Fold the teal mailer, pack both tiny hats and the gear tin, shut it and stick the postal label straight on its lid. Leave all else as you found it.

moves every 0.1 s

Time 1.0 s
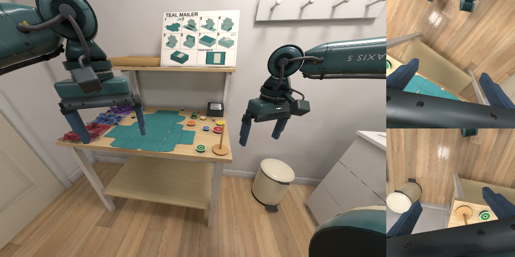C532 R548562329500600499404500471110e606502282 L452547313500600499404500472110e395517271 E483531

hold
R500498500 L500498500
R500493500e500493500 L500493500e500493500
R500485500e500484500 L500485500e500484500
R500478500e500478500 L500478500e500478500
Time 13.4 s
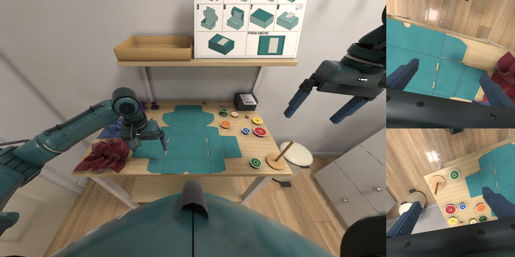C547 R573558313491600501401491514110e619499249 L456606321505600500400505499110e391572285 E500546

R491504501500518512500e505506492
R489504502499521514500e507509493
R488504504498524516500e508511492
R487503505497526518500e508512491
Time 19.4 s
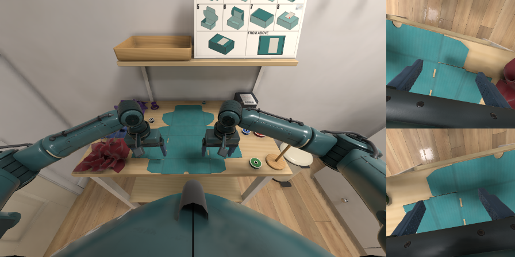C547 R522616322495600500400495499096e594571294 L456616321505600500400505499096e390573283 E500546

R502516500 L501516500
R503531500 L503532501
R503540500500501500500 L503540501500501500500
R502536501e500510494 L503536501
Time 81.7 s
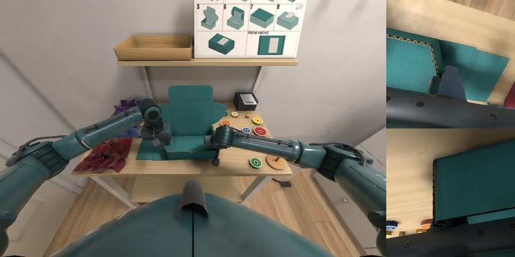C547 R524631346499586550400500498009e593577291 L463624336500600500400500498000e403575293 E500546

L525500504
L525501497
L523499494
L513491496
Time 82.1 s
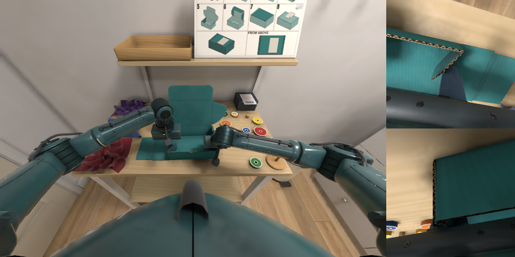C547 R524631346499586550400500498009e593577291 L473624336500600500400500498000e410576296 E500546

L501480501
L491470505
L485466506500500500540e489479505
L473474504499500500540e477480497
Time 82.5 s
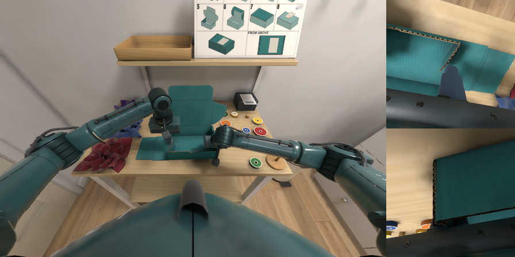C547 R524631346499586550400500498009e593577291 L471613337500600501400500498003e408571298 E500546

L459485502499500499540
L452496502500500498540
L452504504500500498540
L458517509500500498540
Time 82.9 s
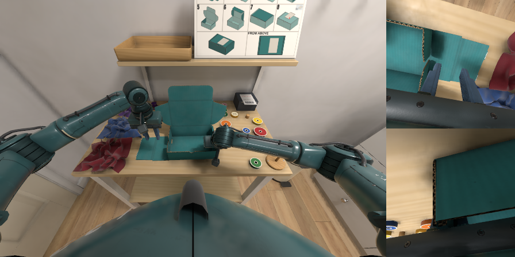C547 R524631346499586550400500498009e593577291 L453610338502600501400502498039e395568291 E500546

L465529513
L471537515500500499500
L475537514500500499500
L485524509500500499500
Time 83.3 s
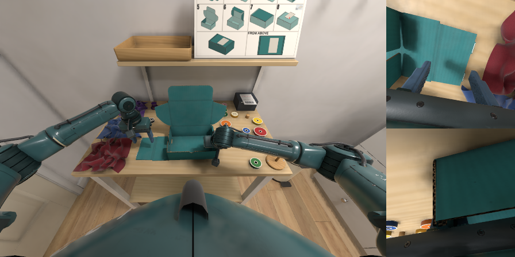C547 R524631346499586550400500498009e593577291 L440623343505600500400505498070e390571285 E500546

L495509504
L500501501
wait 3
L501500500
L501499500
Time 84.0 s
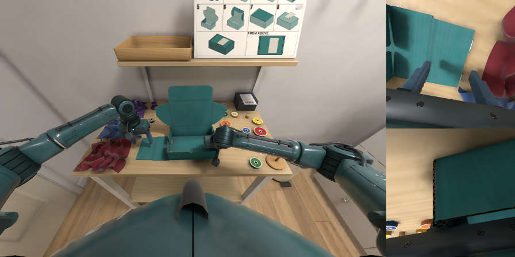C547 R524631346499586550400500498009e593577291 L439625344505600500400505498070e390571285 E500546

hold
hold
hold
L500514500
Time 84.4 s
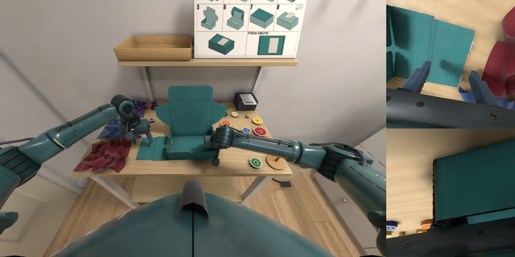C547 R524631346499586550400500498009e593577291 L439625344505600500400505498070e390571285 E500546

L500526499500499500500
L500525499
L500514500
L500507500
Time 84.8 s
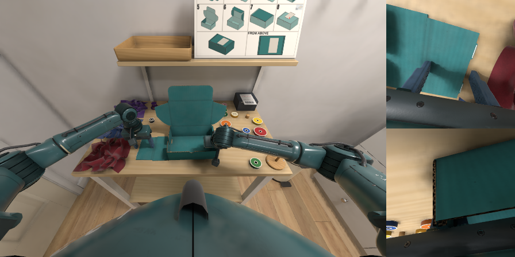C547 R524631346499586550400500498009e593577291 L439634344505600500400505497070e391574284 E500546

L500504500
L503503500
L506503500
L508503500
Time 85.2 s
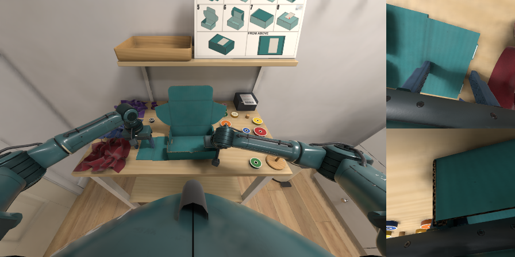C546 R524631346499586550400500498009e593577291 L439634344504600501400504497071e392575284 E500546

L510503500
L509502500500500499500
L506501500500500501500
L504499500499500503500e503496506
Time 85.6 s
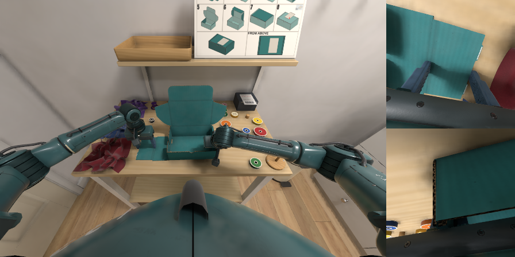C547 R524631346499586550400500498009e593577291 L441634344502600500400502497070e393575285 E500546

L503497500499500506500
L504494500499500510500
L505491500500500514500
L507489500500500517500
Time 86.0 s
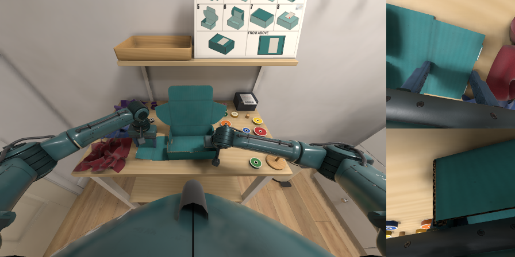C547 R524631346499586550400500498009e593577291 L441631344485599500401485497071e396573289 E500546

L509488500499500518500
L511489501499500518500
L512490501499501518500
R501508499 L512491500499501517500e527490519
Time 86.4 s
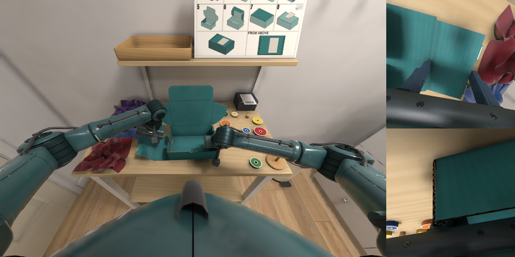C546 R524631346499586550400500498009e594577291 L444626344459591499409459498071e407571297 E500546

L511493500500500513500e522488516
L504499500500500500500e500488505
L492504501500500488500e478493492
L485509501500500481500e466498483
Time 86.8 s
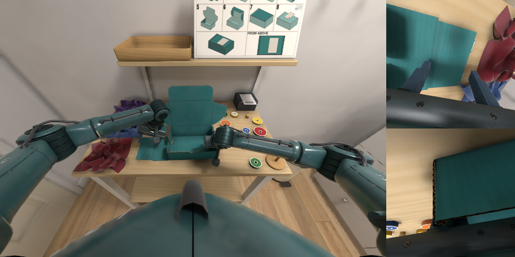C547 R524631346499586550400500498009e593577291 L444626344462593499407462498070e408567300 E500546

L485511500500500481500
L488510500501500484500
L492509501501500487500
L494508501500500489500
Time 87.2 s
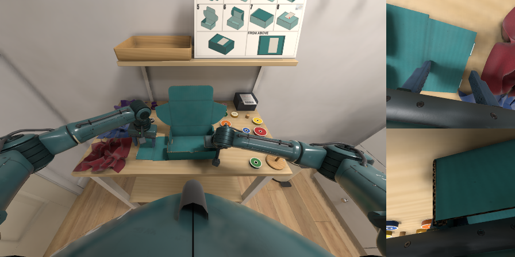C546 R524631346499586550400500498009e593577291 L439630344484599500401484498070e396568292 E500546

L496508500500500489500
L498509500500500486500
L500509500501500483500
L504504502501500483500
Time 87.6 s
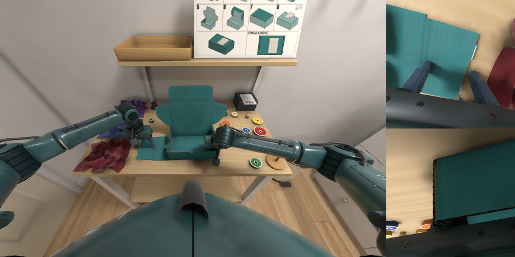C547 R524631346499586550400500498009e593577291 L439633344505600500400505497070e391570286 E500546

L508498501501500485486
L506490501500500485500
L501482501500500483477
L502475500501501480500
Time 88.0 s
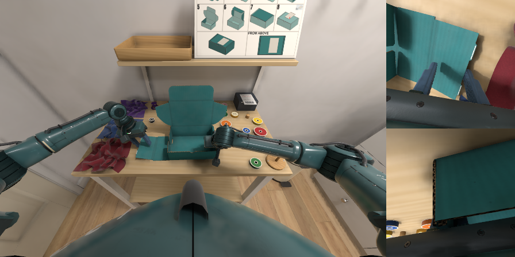C546 R524631346499586550400500498009e594577291 L439628344527596501404527497044e386570281 E500546

L505474500501501479480
L507475500500501480500
L508477500500500481480
L508479501500500485500
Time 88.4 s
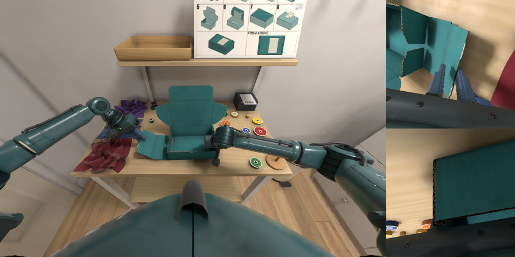C547 R524631346499586550400500498009e593577291 L441617344552586502415552498015e381569276 E500546

L509481501500500490480
L510481501500500497500e499493503
L512482501500500503500
L518481501500500509500
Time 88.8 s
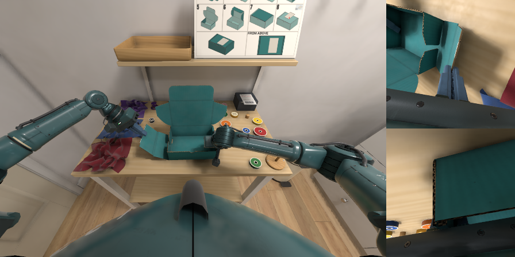C546 R524631346499586550400500498009e593577291 L446610344553585501415553497002e381567277 E500546

L523482501500500513500
L523485501500500514500
L521490501500500512500
L520493501500501510500
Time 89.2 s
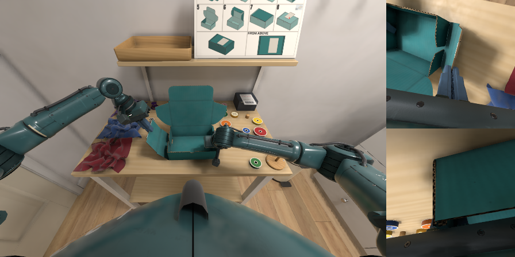C546 R524631346499586550400500498009e593577291 L454603344536593501407536497002e386563285 E500546

L521495501500501510500
L522497501500500510500
L522499501499500510500
L522501501499500510500
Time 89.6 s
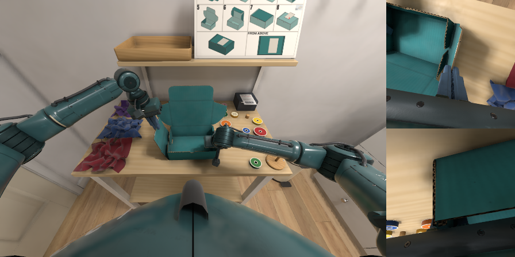C546 R524631346499586550400500498009e593577291 L462600345521598501402521497002e394561294 E500546

L521502501500501510500
L514503500500501506500
L506505500
hold
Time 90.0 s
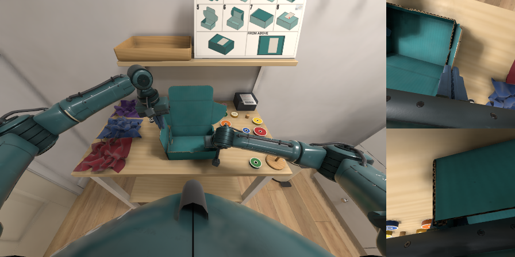C546 R524631346499586550400500498009e593577291 L466599345514599501401514497002e401559299 E500546

hold
L501502500500500498515
L498497500500500495516
L485489500500500491500
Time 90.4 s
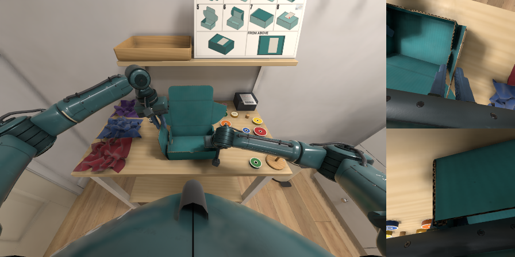C547 R524631346499586550400500498009e593577291 L465598344518598501402518497018e400559298 E500546

L472485500501500488500
L468491500502500487500
L470501500502500489500
L472505500502500490500
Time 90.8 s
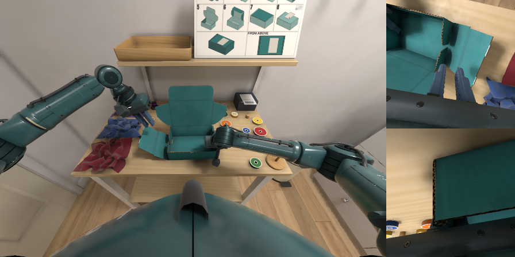C546 R524631346499586550400500498009e593577291 L453596344534594503406534498018e388560288 E500546

L473506501502499491500e477501474
L474510500502499491500e480501475
L475514500502499491500e482503475
L476517500502499490500
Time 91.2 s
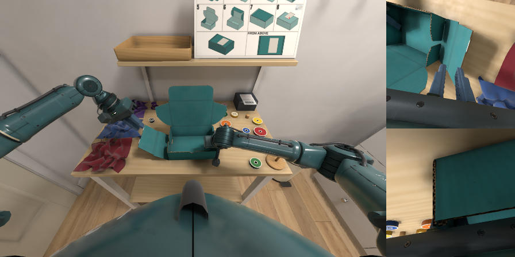C546 R524631346499586550400500498009e593577291 L442600344547588506412547498018e379561278 E500546

L476519500502498490500
L474528500503498489500
L472539500504498487500
L480544500504498489500
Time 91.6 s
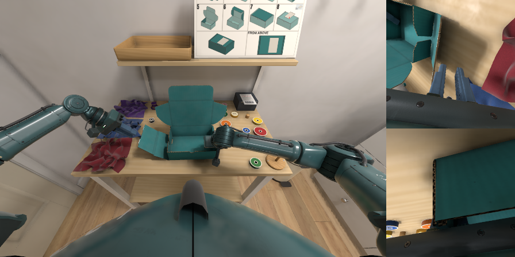C547 R524631346499586550400500498009e593577291 L431612343561579512421561498018e374564267 E500546

L492542500503498492504
L510531501502498496500
L523518502502498499512
L530500502502498500500
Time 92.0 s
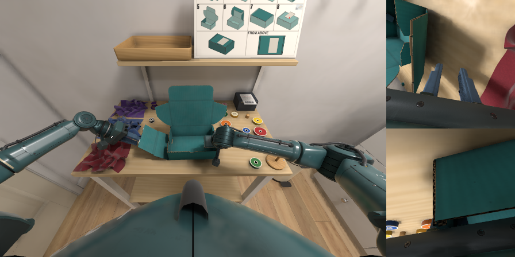C547 R524631346499586550400500498009e593577291 L436623344565575516425566498030e376570265 E500546

L530487501502498500512
L528480501503497500500
L527481501504497499516e499494503
L526487501504496497500
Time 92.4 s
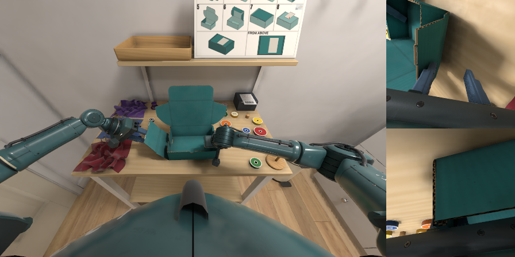C546 R524631346499586550400500498009e593577291 L448616344564573522425566498054e376569267 E500546

L527494502505496496515
L530501501506495495500
L532505501507494495496
L533505501506494499500
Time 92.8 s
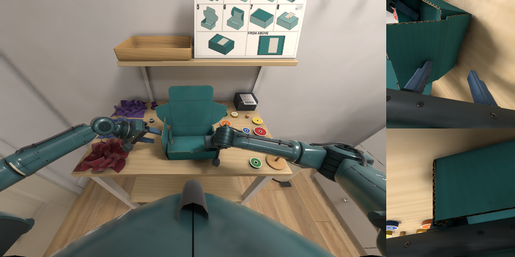C546 R524631346499586550400500498009e593577291 L460616344567567534430571498060e377572267 E500546

L533503501506494504500
L529501501505495510500
L525501500504496515500
L522503500503497518500
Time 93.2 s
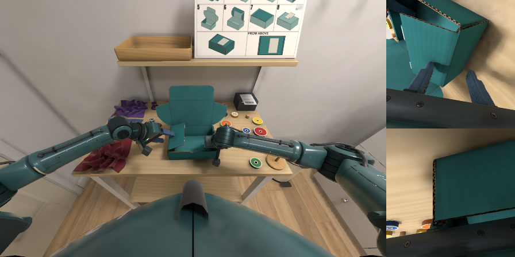C546 R524631346499586550400500498009e594577291 L471616344553573543419559498059e383576273 E500546

L516506501503498519497
L509509501503498519500
L504512501503498519500
L502514501503498519500
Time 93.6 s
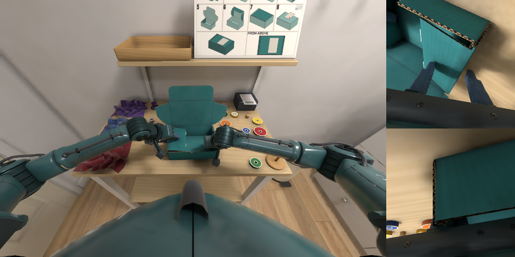C546 R524631346499586550400500498009e593577291 L475619344531582548407536498056e391579281 E500546

L500514501503498520489
L498515500501499519500
L495516500500500517484
L494515501499500513500
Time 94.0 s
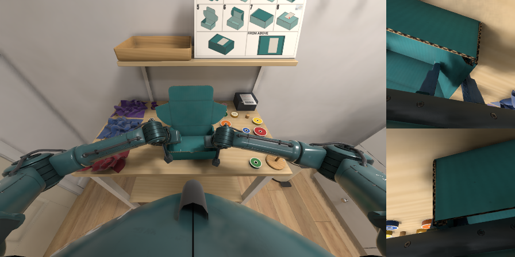C546 R524631346499586550400500498009e593577291 L474624345510585551401513498033e399580287 E500546

L495514500499500509490
L494511500499500507487
L494507500499500505490e501497503
L493506500498500505490
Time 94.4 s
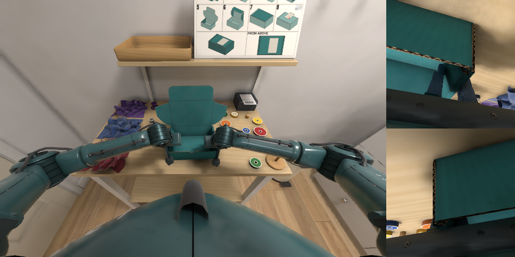C546 R524631346499586550400500498009e593577291 L472626344503586551400505497022e401580288 E500546

L491506500498500505490
L490507500499500505490
L489507500
L491508500498500505490
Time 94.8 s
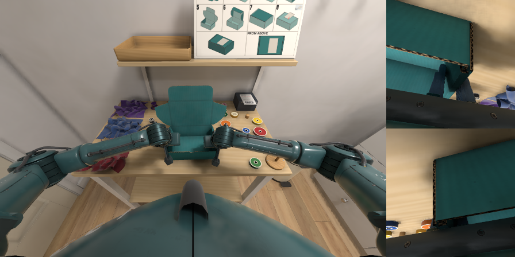C546 R524631346499587550400500498009e593577291 L471626344502586551400504498018e401580289 E500546

L492508501498500505491
L492508501498500504491
L492508501498500504492
L492508501499500504492
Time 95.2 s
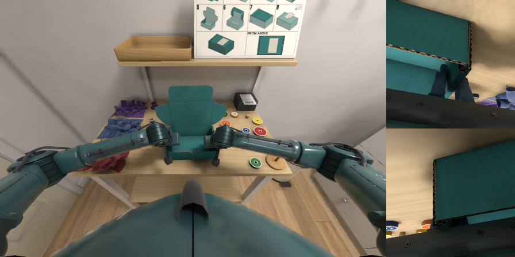C546 R524631346499587550400500498009e593577291 L471625344502586551400504498015e400580289 E500546

L493508501499500505492
L493508501498500504493
L494508501498500504494
L495508501498500502495
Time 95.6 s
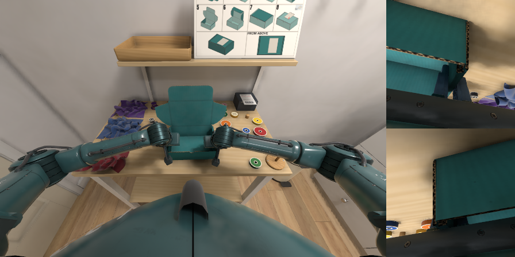C546 R524631346499587550400500498009e593577292 L470626344499586551400501497009e401579289 E500546

L496508501499500501495
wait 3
L497514501499500500504
L498519501
L499525501
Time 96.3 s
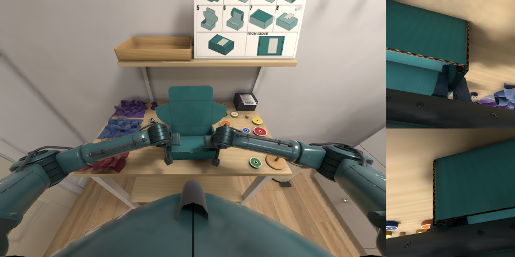C546 R524631347499587550400500498009e593577292 L470626345499585552400500497009e401580289 E500546

L499530501
L498534500
L498535500
L498531499
